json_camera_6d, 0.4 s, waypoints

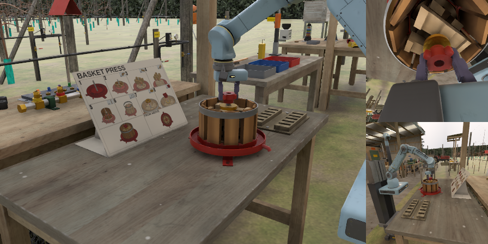R 131 -85 1092, 1 94 33, 99 -4 10, 40. Base. Camera 1256, -1 -95 -32
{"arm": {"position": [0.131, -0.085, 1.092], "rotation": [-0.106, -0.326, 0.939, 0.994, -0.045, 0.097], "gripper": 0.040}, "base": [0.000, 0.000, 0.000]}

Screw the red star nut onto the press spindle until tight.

{"arm": {"position": [0.139, -0.091, 1.106], "rotation": [0.720, -0.249, 0.648, 0.694, 0.233, -0.681], "gripper": 0.001}, "base": [0.000, 0.000, 0.000]}
